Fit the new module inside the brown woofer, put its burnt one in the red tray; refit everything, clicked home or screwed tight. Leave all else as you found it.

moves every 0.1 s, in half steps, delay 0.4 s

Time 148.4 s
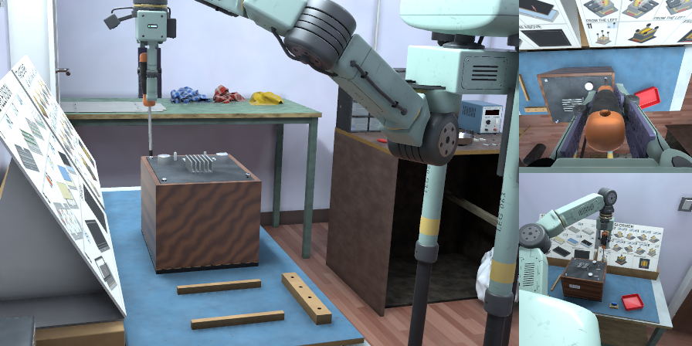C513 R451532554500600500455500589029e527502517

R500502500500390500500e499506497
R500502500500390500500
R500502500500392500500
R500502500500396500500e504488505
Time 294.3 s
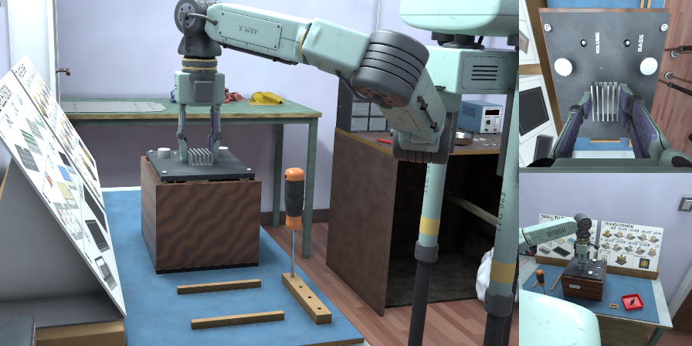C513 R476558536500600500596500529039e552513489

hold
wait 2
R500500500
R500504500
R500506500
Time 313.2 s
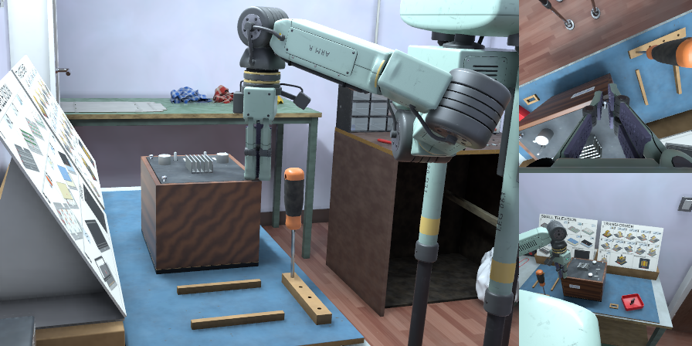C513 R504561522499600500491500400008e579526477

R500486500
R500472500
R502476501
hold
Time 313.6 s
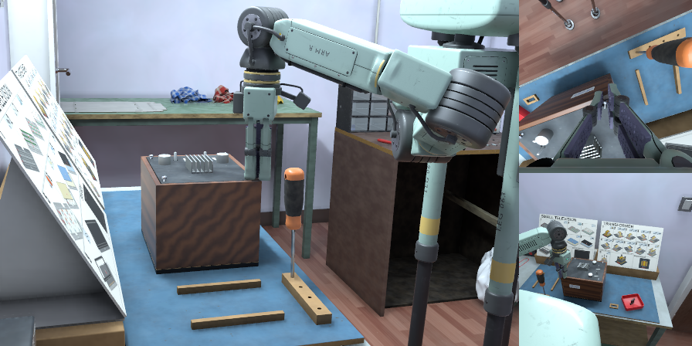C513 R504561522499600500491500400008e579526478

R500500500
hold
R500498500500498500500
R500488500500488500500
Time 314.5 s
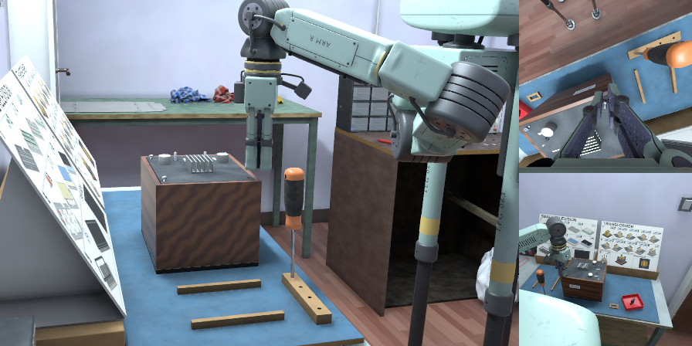C513 R504556522500600500494500400008e578523478

R494468495502412501500e499476511
R490470493500414500500e487494503
R486474488500414500500e489488508
R482482486500418500500e487496504
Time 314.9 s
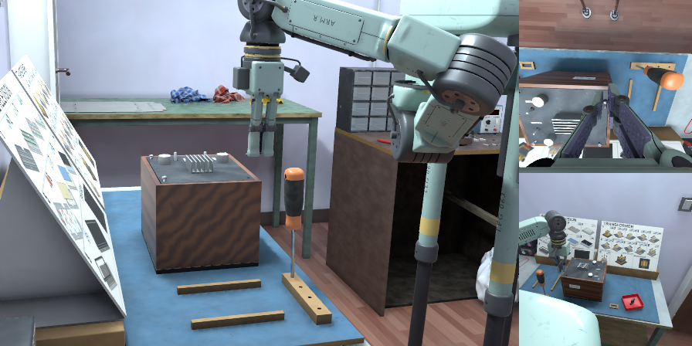C513 R504550521500600499540499408008e582512482

R484488487500432500500e487496503
R488496489500452500500
R492500494500474500500
hold
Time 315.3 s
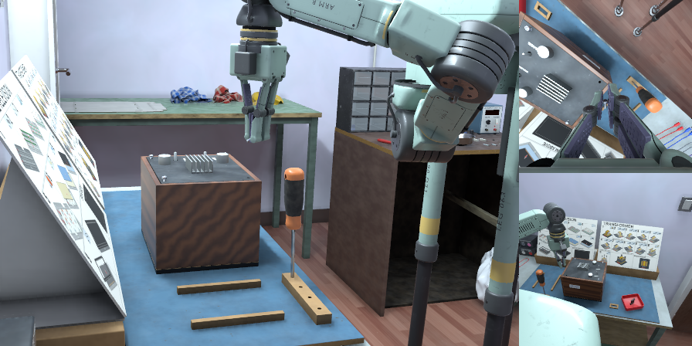C513 R501543520500600500587500450008e580509484

hold
R500500500500500500500
R500500500503500499500
R502506501517500498500
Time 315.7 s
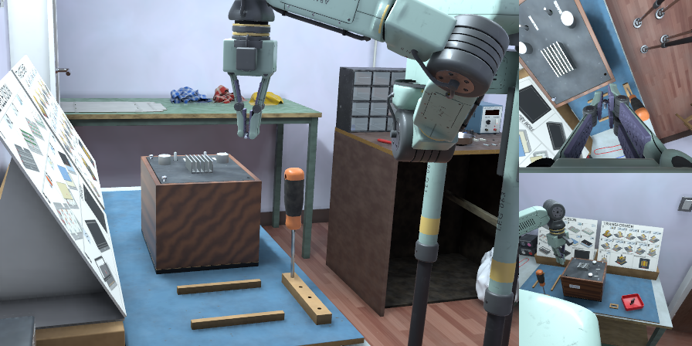C513 R499542518500600500599500486008e579507485

R501514503536500496500
R501524503557500494500
R502528505573500490500
R501532507582500490500
R501530507584500489500e494626472
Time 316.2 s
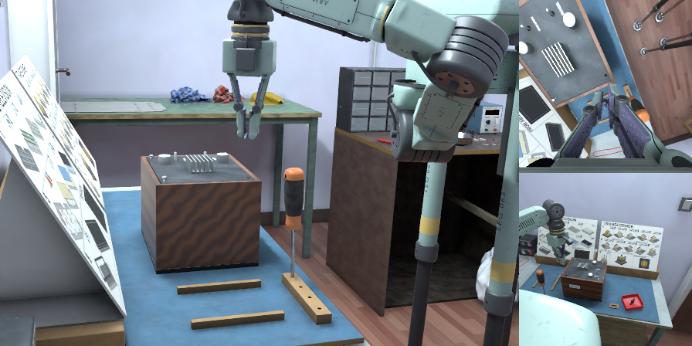C513 R499542518501600505599500486008e579509484

R501530507587500489500e494630481
R500528504586500490500
R498526504577500490500
R501524503565500491500
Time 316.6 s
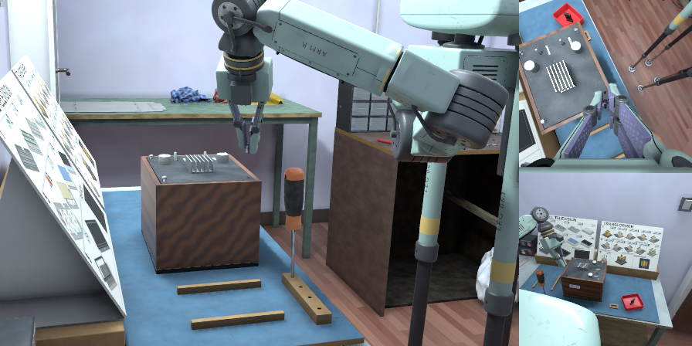C513 R499548519507585552599500486008e578529477

R501520503544500493500e504572509
R500516500522500498500
R500510500507500499500
hold
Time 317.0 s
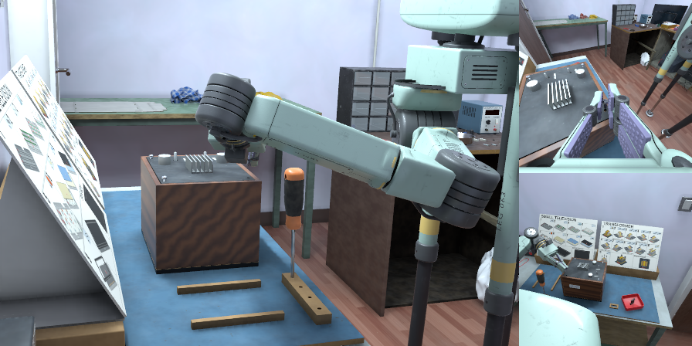C513 R499554520513533594599500486008e577563475

hold
hold
R500504500
R500508500
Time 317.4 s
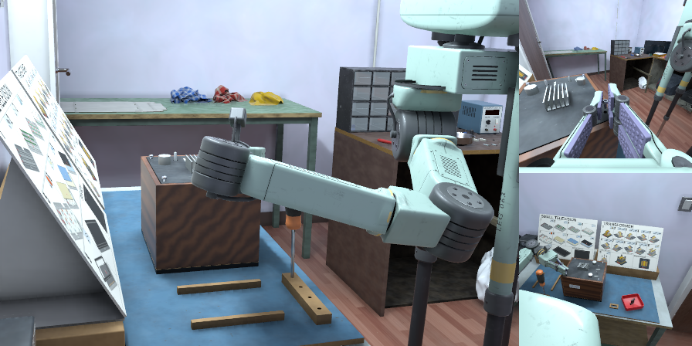C513 R499557520513517598599500486008e577568476

R500508500
R500508500
R500508500
R500506500
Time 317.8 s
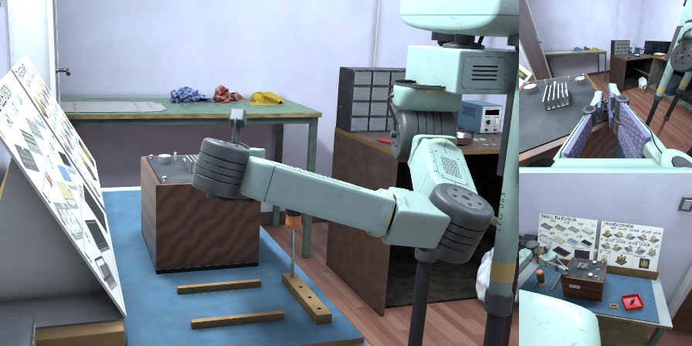C513 R499558520513517598599499486008e577569476

hold
hold
R500502500500500500510
R500502500500500500507
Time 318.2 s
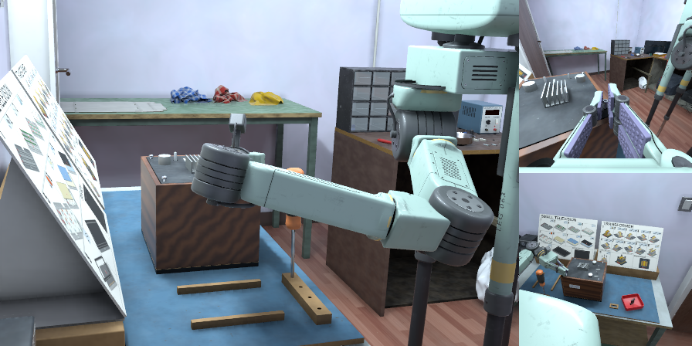C513 R499559520513517598599499486008e578570476

hold
R500502500
hold
hold
R500480500
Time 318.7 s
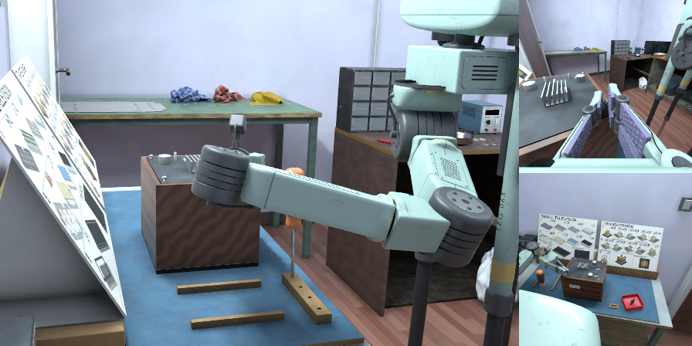C513 R499559520513517598599500487014e578570476

R500462500
R500468500
hold
hold
hold
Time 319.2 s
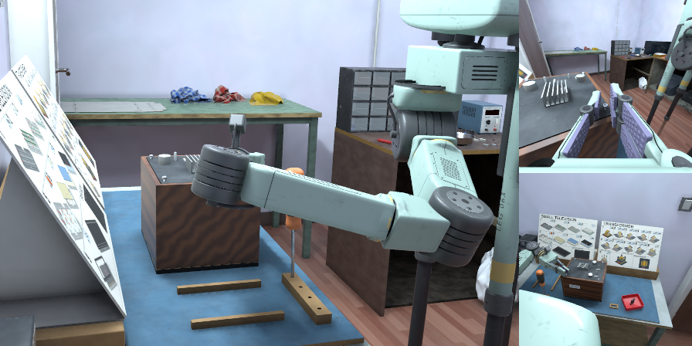C513 R499557520513517598599500487015e577568476

R500496500483496502540
R500490500461494505540e514432489
R501482498439490505540
R499478497424486503500
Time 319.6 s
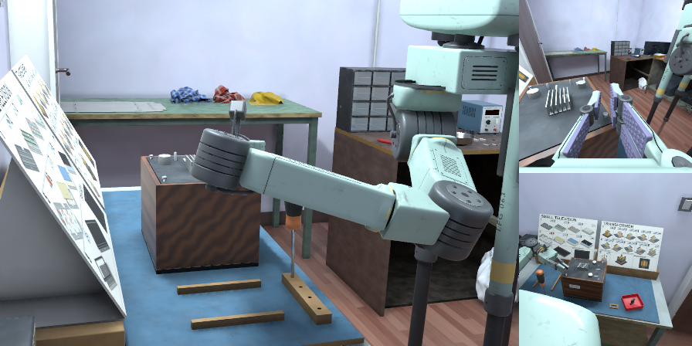C513 R499554520513517598599500486015e577567476

R498474495417484504500
R498474495414484501500e524354519
R499472493413484498500e517348533
R501472494414486496500
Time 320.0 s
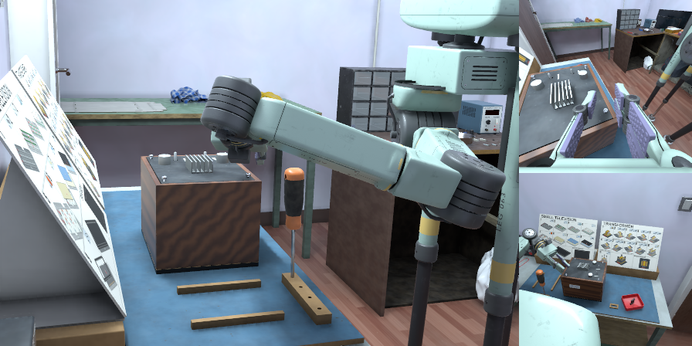C513 R499552520507549587600499492034e579554474

R501474494420486494500e484390544
R502474492428482492500e469430534
R513480484456460493500e484474514
R527490474486438497500e513508496
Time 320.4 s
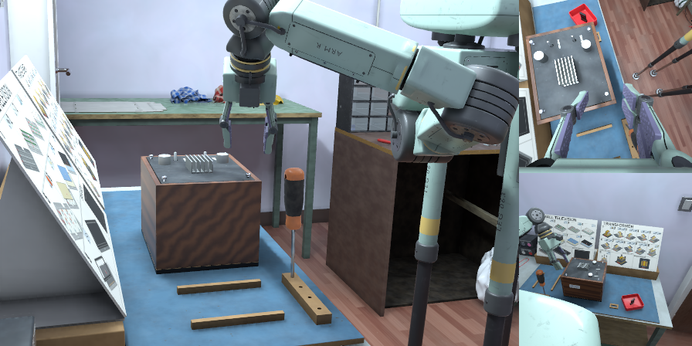C513 R499546518499591542600499504056e584524478

R539496464498422499500e536514492
R540498462501416498500e542514493
R540500462500414500500e544514493
R543500461500410500500e547514495
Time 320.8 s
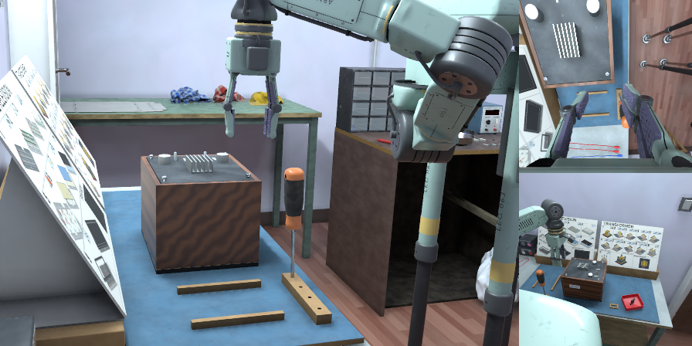C513 R501541516500600500596500528056e580508485

R543500459500410500500e548514498
R540504462500412500500e545512501
R539512464500412500500e551504506
R535520466501416498500e546504506
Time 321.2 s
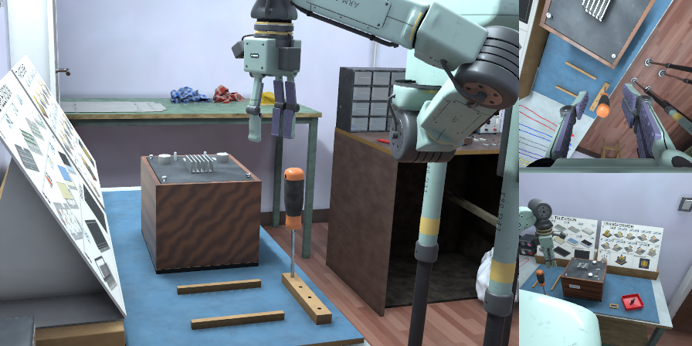C513 R509541507500600499562501579056e589511483

R522524480501434498500e532504503
R510526489500450500500
R504516497500472500500
hold
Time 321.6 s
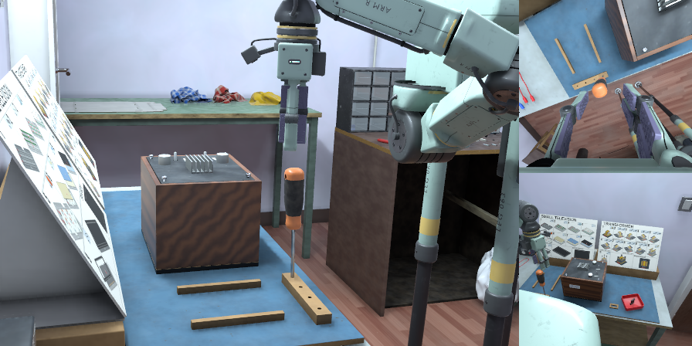C513 R518542499500600500501500600056e600513483

hold
hold
R498518499
R496538498
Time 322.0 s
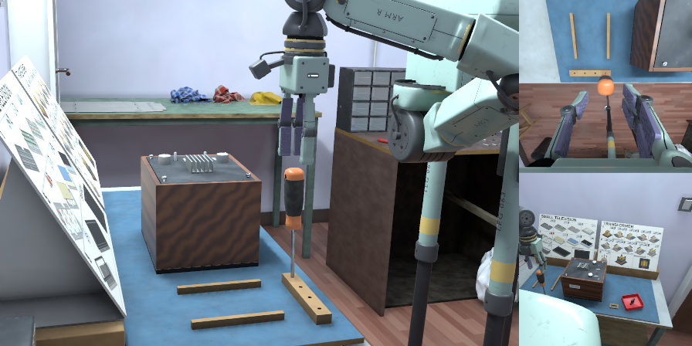C513 R520547497500600500471500596056e605513484

R496558498
R498570499
R500574500
R500572500
R502562501
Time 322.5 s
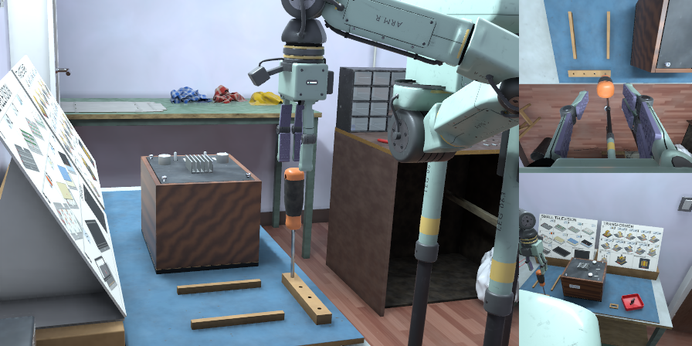C513 R519552497500600500471500596056e605517482

R500544500
R500524500
hold
hold
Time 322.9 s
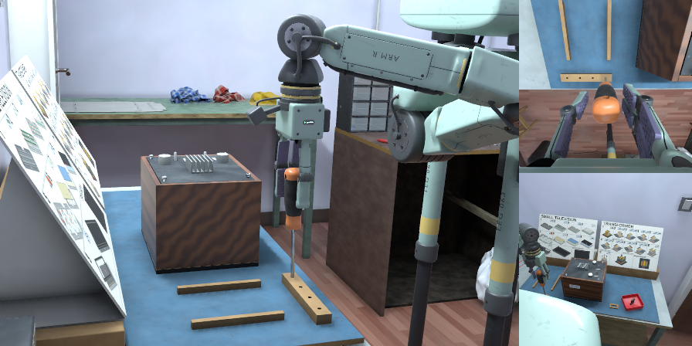C513 R519566497500600500471500596056e606522480

hold
R500500500500500500460
R500500500500500500460
R500500500500500500460
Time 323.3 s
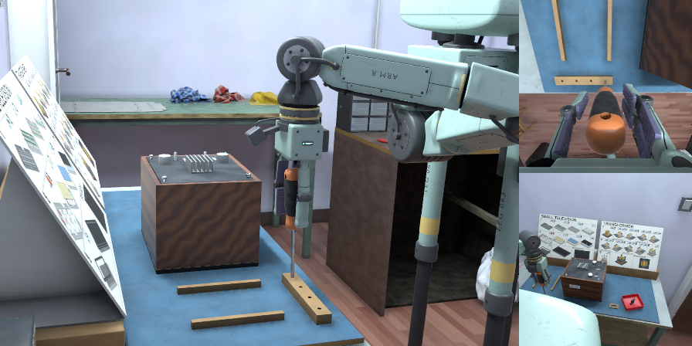C513 R519572497500600500471500596056e607525480

R500500500500500500460
R500500500500500500460
R500500500500500500463
hold
hold
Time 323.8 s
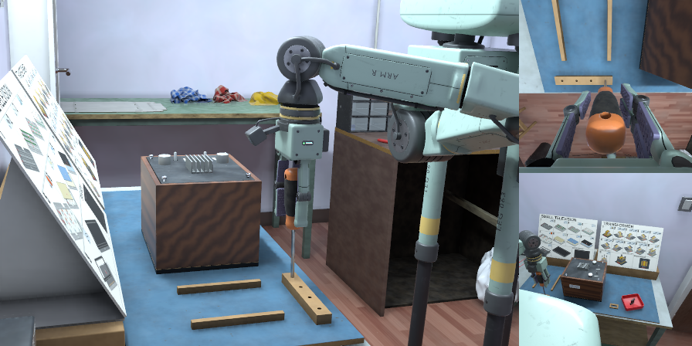C513 R519572497500600500471500596041e607525480

hold
hold
hold
hold
